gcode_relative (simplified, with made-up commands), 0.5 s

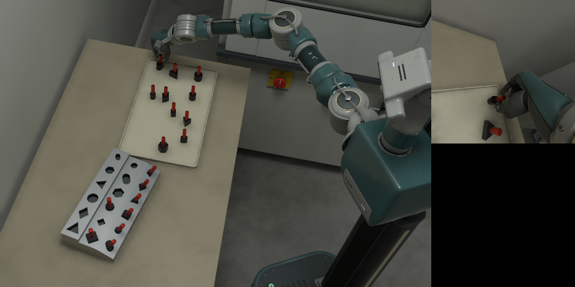R 374 -787 853, 0 -1 -100, 38 -92 1, 11, tips 15 28 124, 15 65 126, 7 43 74, -10 40 66, -21 39 59. Base. Camera 803 566 2213, -28 -55 -79, -94 34 10

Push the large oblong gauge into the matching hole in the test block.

G91 G1 X0.0 Y0.0 Z0.0 A0.0 B0.0 C0.0 S0.0
M100 (thumb) -0.7 8.1 0.1
M100 (index) 1.1 -10.8 0.2
